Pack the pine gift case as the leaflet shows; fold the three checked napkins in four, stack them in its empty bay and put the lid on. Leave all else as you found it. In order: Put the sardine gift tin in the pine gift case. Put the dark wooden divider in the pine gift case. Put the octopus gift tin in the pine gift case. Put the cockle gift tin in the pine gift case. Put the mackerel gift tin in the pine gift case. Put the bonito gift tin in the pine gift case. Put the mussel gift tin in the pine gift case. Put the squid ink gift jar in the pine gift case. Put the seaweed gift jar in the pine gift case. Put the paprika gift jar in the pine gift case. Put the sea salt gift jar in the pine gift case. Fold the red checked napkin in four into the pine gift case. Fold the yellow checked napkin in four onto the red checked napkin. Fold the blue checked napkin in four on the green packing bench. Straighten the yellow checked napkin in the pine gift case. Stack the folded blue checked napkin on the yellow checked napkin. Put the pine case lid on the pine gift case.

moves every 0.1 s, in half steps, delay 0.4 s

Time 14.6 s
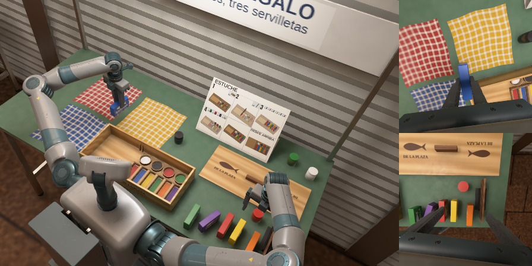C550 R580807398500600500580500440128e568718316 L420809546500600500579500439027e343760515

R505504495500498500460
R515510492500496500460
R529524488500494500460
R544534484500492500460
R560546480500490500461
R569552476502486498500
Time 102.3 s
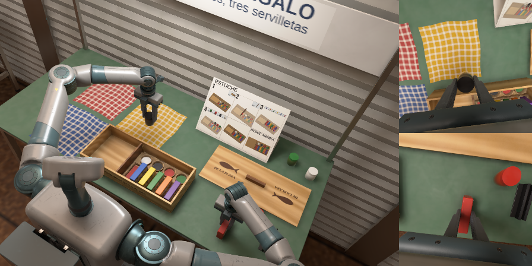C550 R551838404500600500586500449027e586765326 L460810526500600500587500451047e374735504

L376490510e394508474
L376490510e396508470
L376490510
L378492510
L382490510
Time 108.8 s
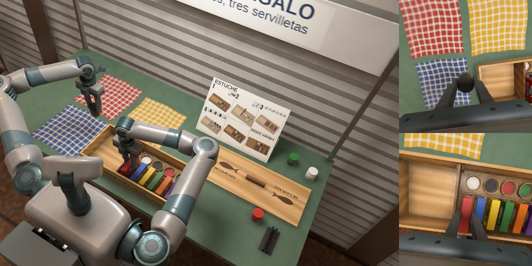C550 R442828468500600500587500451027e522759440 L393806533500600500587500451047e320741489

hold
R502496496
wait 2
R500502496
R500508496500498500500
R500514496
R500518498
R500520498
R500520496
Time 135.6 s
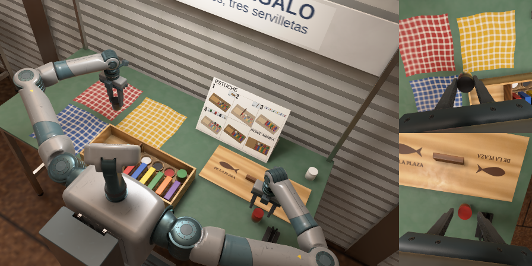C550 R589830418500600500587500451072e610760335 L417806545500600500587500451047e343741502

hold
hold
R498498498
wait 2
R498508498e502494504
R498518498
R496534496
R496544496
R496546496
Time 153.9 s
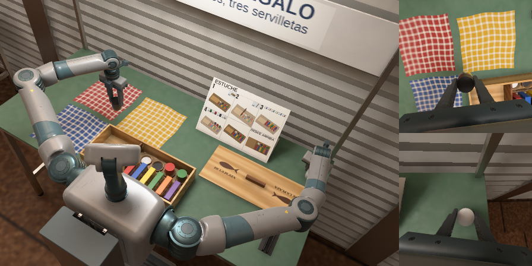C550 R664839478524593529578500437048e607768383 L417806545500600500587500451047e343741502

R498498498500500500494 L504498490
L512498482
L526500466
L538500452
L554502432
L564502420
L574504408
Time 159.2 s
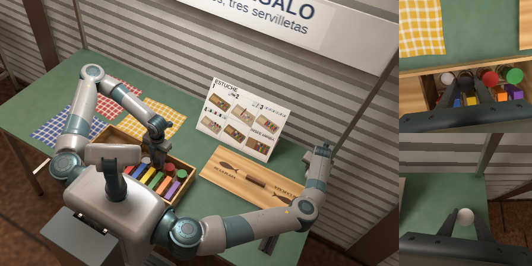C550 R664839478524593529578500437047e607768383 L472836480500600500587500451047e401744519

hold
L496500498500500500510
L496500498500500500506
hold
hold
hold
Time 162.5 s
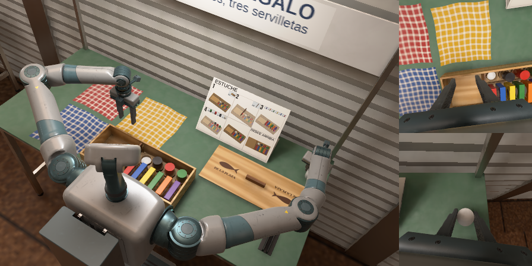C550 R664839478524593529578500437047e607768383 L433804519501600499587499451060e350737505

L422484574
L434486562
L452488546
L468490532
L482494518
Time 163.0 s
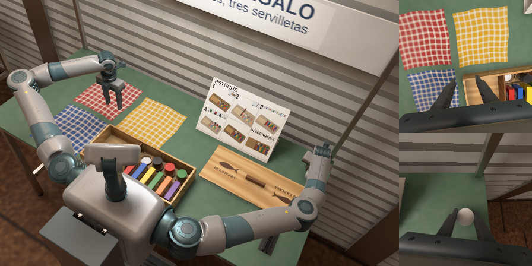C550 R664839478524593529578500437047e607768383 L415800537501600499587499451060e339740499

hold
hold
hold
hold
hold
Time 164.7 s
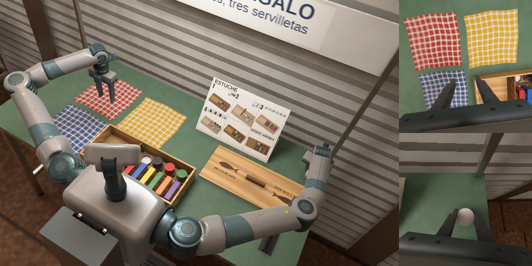C550 R664839478524593529578500437047e607768383 L406799545500600500587500451060e336742497

R478398476 Le506490502
R458396474
R436406476500498502500
R408432480500496502500
R390456484500494502500
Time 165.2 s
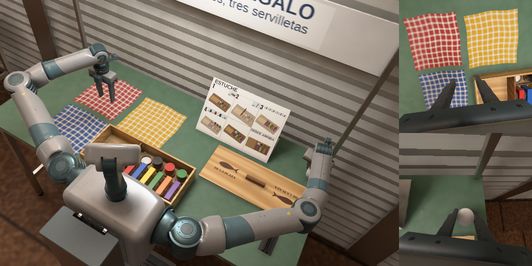C550 R663833477524593529578500437047e609764380 L406799545500600500587500451060e336742497

R378476486500492500500
R372486486500492502500
R370490488500492502500
R372490486500492502500
R370490488500492502500e500490494
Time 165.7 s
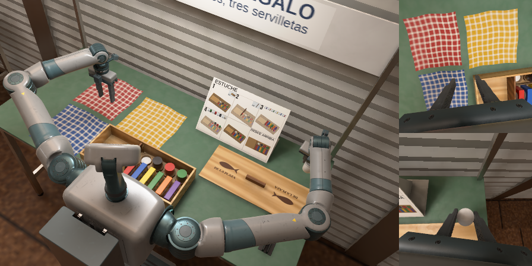C550 R649814472524592530578500438047e611756369 L406799545500600500587500451060e336740497

R372490488498492502500
R370490488498492502500
R370490488498492502500
R370492490500492502500
R370492494500492502500
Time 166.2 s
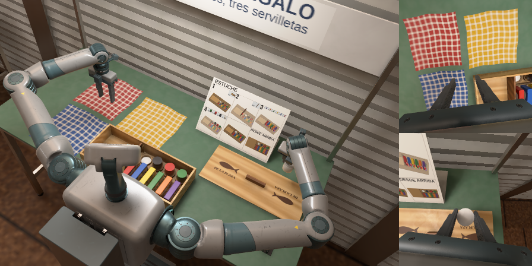C550 R624812469522592532582500442047e611755363 L406799545500600500587500451060e336740497

R370492496500492502500e494490544
R370492498500492500500
R372494500500492500500
R372494504
R372496506498496502500
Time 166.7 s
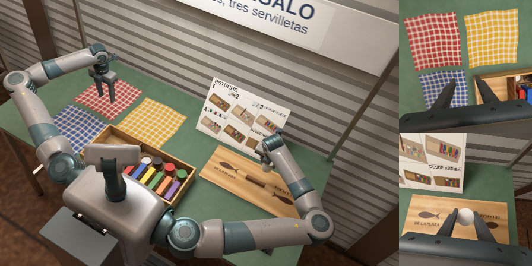C550 R598810467520592532585500447047e611753365 L406799545500600500587500451060e336740497

R372496510e478488594
R374496512e472484600
R374496514e466486606
R374498516e460490610
R374498518e452488614
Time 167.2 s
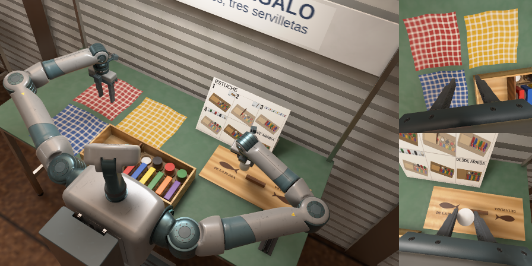C550 R572809468519592533587500450047e609751377 L406799545500600500587500451060e336740497

R376500520
R376500522
R376500524
R376500524
R378500524
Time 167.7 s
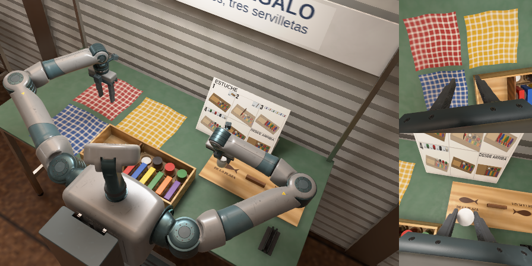C550 R548808470519593533587500451047e602748399 L406799545500600500587500451060e336740497

R378500524
R378500524502498500500e404492598
R376500524
R378500526
R378500524
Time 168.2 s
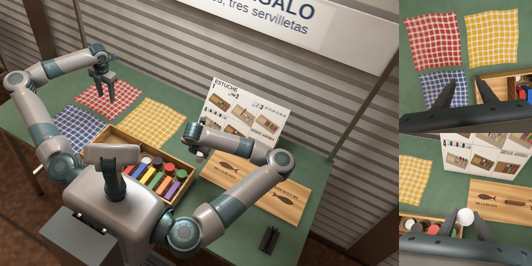C550 R520809476519593532587500451047e586747423 L406799546500600500587500451060e336740497

R378500526
R378500524
R378500524
R378500524
R384500522e388500546
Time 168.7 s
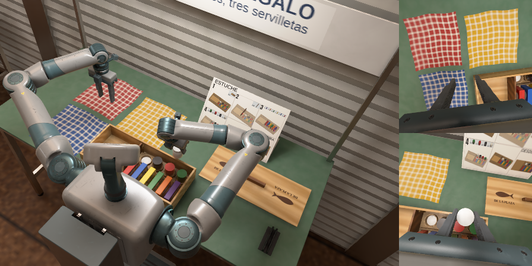C550 R495809481519593533587499451047e565745442 L406799546500600500587500451060e336740497

R396502520e400498536
R422514514
R448526510
R474532504
R490530500
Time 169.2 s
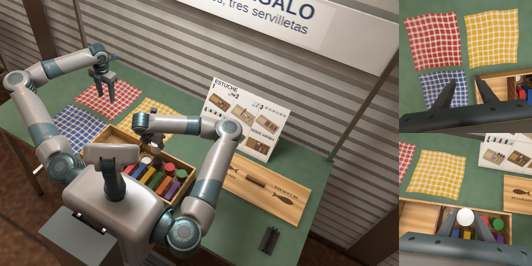C550 R472810486519593533587499451047e541746454 L406799546500600500587500451060e336740497

R496520498
R498510496
hold
hold
hold
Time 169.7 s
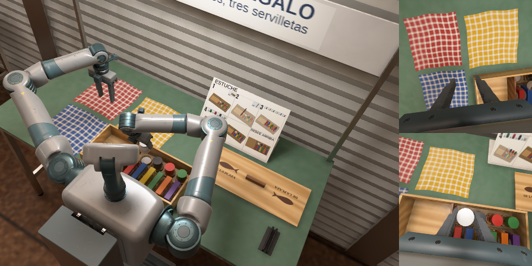C550 R459815489519593533587500451047e530748458 L406799546500600500587500451060e336740497

hold
hold
hold
R504496496
hold
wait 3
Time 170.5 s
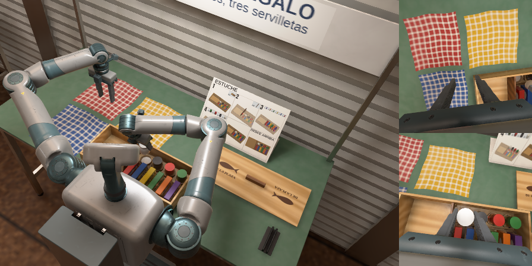C550 R458817489518593533587500452047e530749458 L406799546500600500587500451060e336740497

R502506498
R502516498
R502530498
R502540498
R502548498
R502552498
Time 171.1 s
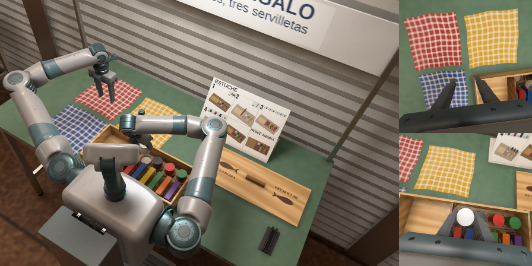C550 R459817489518593533587500452047e531749458 L406799546500600500587500451060e336740497

R500550496
R500546496
R500538496
R500530498
R500526496
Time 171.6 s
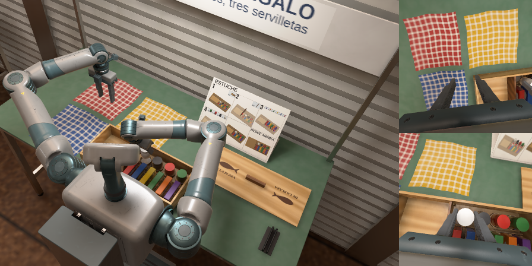C550 R459826489518593533587500451047e531755458 L406799546500600500587500451060e336740497

R500524498e500512500
R502522498
R502520498
R500512496
hold
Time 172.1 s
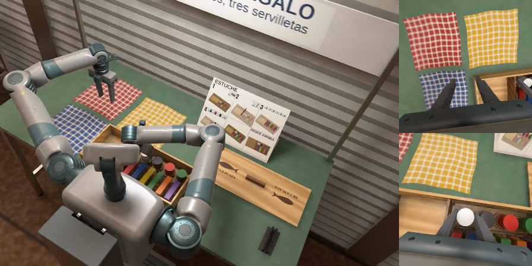C550 R459834489518593533587500451047e530761458 L406799546500600500587500451060e336740497

hold
hold
R502498496500500500510
R502498496500500500506
hold
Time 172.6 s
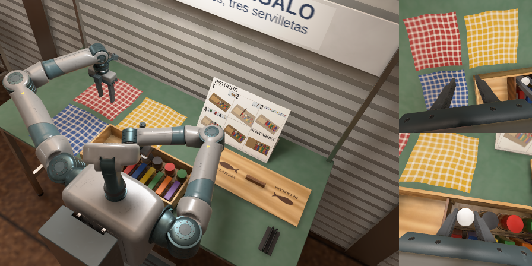C550 R459837489518592533587500451047e530762458 L406799546500600500587500451060e336740497

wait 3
R500490498
R500478498
R500460498
R500444496
R500434496
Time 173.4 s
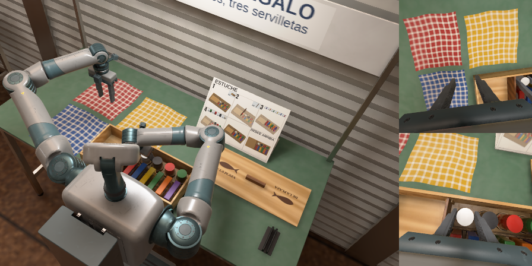C550 R459837489518592533587500452053e530762458 L406799546500600500587500451060e336740497

R500428498
R500426498
R502424498500500500527e498452498
R504428502498500500500e504452496
R508432508496498502500
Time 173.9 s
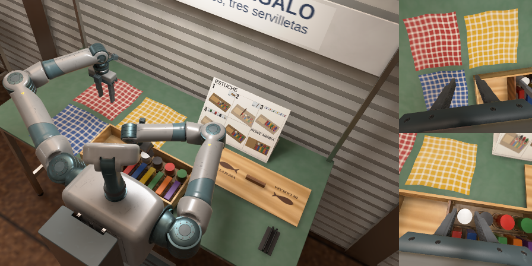C550 R459828489518592533587500452053e531758458 L406799545500600500587500451060e336740497

R514446522488494506500
R520460534482486508500
R526472548474482512500
R532478556470478512500
R534480562468476514500
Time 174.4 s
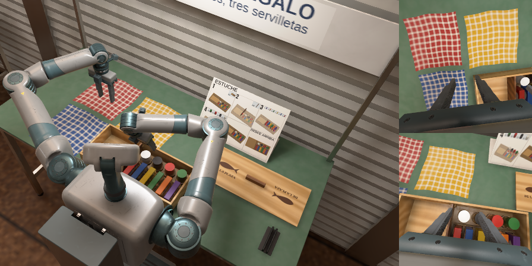C550 R459814490518593532588500452080e531749457 L406799545500600500587500451060e336740497

R534482560470476514500
R530482554474480512500
R526484544478484510500
R518488532484488508500
R514492520488490504500
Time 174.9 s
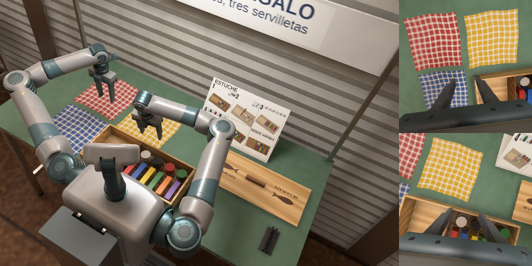C550 R464809500508598517593498463080e537748456 L406799546500600500587500451060e336740497

R508494510
hold
hold
hold
hold
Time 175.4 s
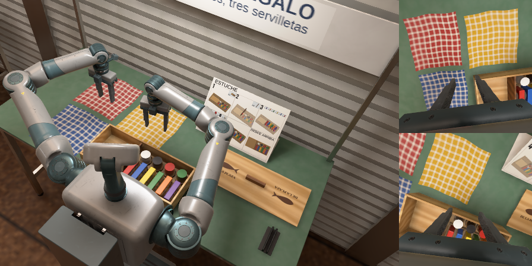C550 R469806509500600501597500474080e536750456 L406799546500600500587500451060e336740497

R502498496 L502496496
B500501500
R504498496 L504496494
R504498496 L506498494 B500502500
R506498494 L506498494 B500503500
R508498492 L508498494 B500504500
R508498492 L508498494 B500504500
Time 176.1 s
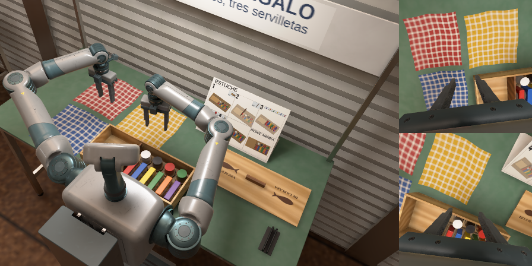C550 R470806510500600500597500476080e535750456 L406799545500600500587500451060e336740497

R510498492 L510498492 B500504500
R512498490 L512496490 B500505500
R514498490 L514496490 B500506500
R514498490 L514496490 B500507500
R514498490 L514498488 B500507500
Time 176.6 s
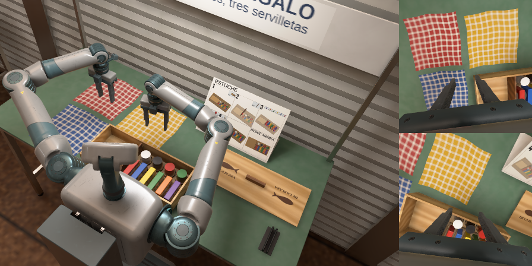C550 R469806510500600500597500475080e535750457 L406799546500600500587500451060e336740498

R516498488 L516498488 B500507500
R518498486 L518498486 B500508500
R520498486 L520496486 B500508500
R520498486 L520496486 B500509500
R520498486 L520498486 B500509500
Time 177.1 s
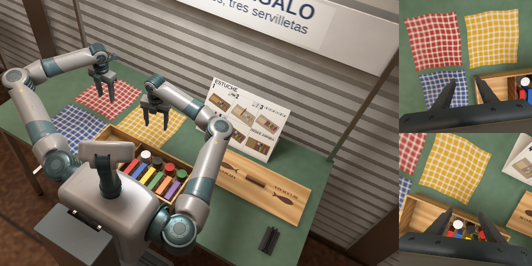C550 R469806510500600500597500475080e535750457 L406799546500600500587500451060e334740500

R522498484e520500492 L522498484 B500510500
R522498484e522496490 L522498484 B500511500
R524498482 L524496482 B500512500
R524498482 L524498482 B500512499
R526498482 L526498482 B500512500
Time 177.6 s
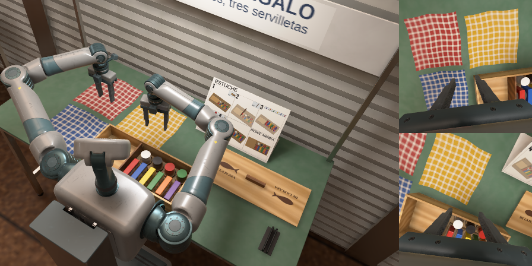C550 R469806510500600500597500475080e535751458 L406799546500600500587500451060e332739504

R528498482 L528498482 B500512500
R530498482 L528498482 B500513500
R528498480 L530498480 B500513500
R530498480 L530498480 B500514500
R530498480 L530498480 B500514500
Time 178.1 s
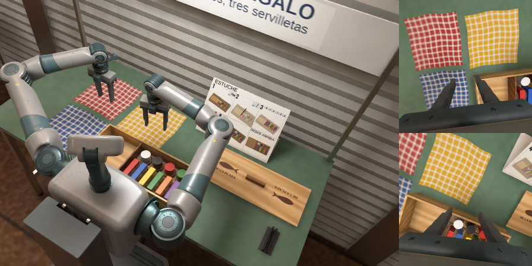C550 R469806510500600500597500475080e535750459 L405799546500600500587500451060e329738508

R532498478 L532496478 B500515499
R534498478 L532496478 B500515500
R534498478 L534496478 B500515500
R534498478 L534498478e526490512 B500516500
R534498478 L536498476e528486512 B500516499
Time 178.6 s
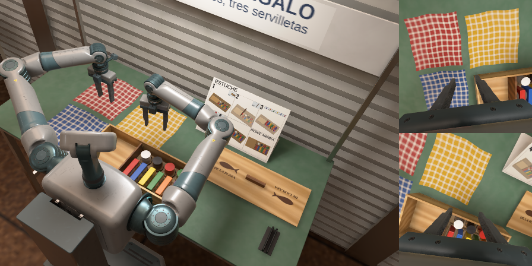C550 R469806511500600500597500475080e535751459 L405799546500600500587500451060e327737514

R536498476 L534498476 B500516500
R536498476 L536498476 B500516500
R538498476 L538498476 B500517500
R536498476 L536498476 B500518500
R536498476 L536498476 B500518500
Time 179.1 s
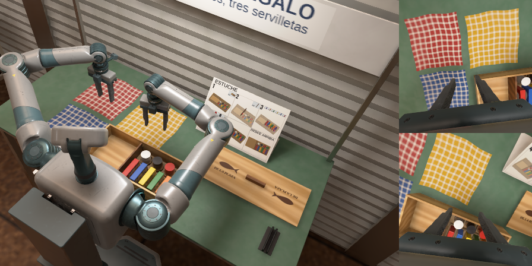C550 R469806511500600500597500475080e535751459 L405799546500600500587500451060e324736520

R536498476 L536496476 B500517500
R538498476 L538496476 B500517500
R540498474 L542496474 B500518500
R540498474 L540498474 B500518499
R538498474 L540498474 B500518499
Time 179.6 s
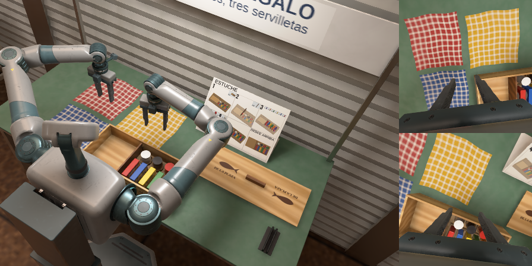C550 R468806511500600500597500475080e534752459 L405799546500600500587500451060e322734526

R540498474 L540498474e538488510 B500519500
R540498474 L540498474 B500519500
R540498474e532498468 L538498474 B500518500
R540498474 L540498474 B500518500
R542498474 L542496472 B500519500
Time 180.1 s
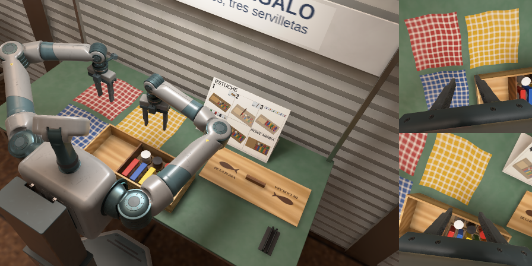C550 R468806511500600500597500475080e533752458 L405799546500600500587500451060e321732533

R540498474 L542496474 B500519500
R540498476 L540498474 B500518500
R540498474 L540498474e542488510 B500518500
R542498474 L540498474 B500519500
R540498474 L540498474 B500519499
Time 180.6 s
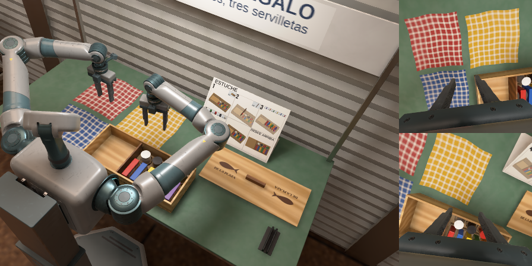C550 R468806511500600500597500475080e531752456 L405799546500600500587500451060e320730540

R538500474 L538500474 B500518499
R538498476 L538498476 B500518500
R540498474 L540498474 B500518500
R540498476 L538498476 B500518500
R538498476 L538498476 B500518500
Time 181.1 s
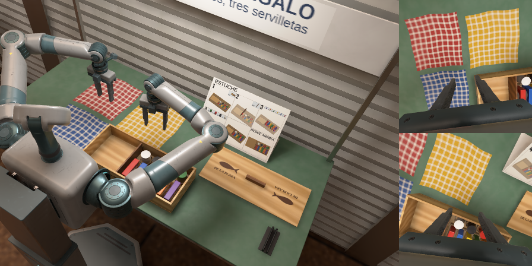C550 R468806511500600500597500475080e529752454 L405799546500600500587500451060e320728547

R538498476 L538498476 B500518500
R536498476 L538498476 B500517500
R536498476 L536498476 B500517500
R536498476 L536498476e540492500 B500517500
R536498476 L534498476 B500517500
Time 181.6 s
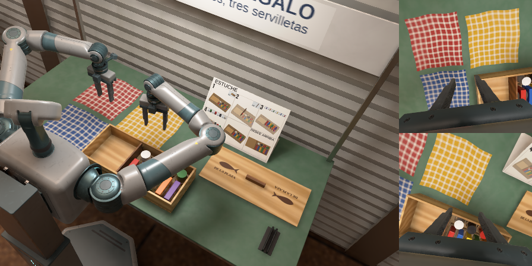C550 R468806511500600500597500475080e526753451 L405799547500600500587500451060e320727552

R534498476 L534498478 B500516500
R534498478 L534498478 B500516500
R532500478 L534498478 B500516499
R532500480 L532498478 B500515499
R530498480 L530498478 B500515500
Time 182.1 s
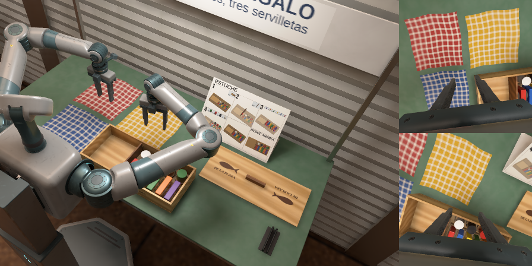C550 R468806511500600500597500475080e523754448 L404799547500600500587500451060e320725557

R532498480 L530498480 B500515500
R530498480 L530498480 B500514500
R528498482 L528498482 B500513500
R528498482 L528498482 B500513500
R526498482 L528498482 B500513500
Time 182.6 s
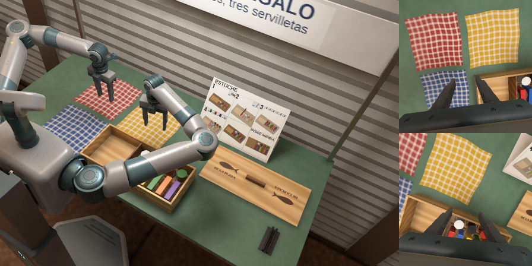C550 R468806511500600500597500475080e520754445 L405799546500600500587500451060e321725561

R524498482 L526498482 B500513500
R524498484 L524498484e532494494 B500512500
R524498484 L522498484 B500512500
R524498484 L522498486 B500511500
R522498484 L522498484 B500511500
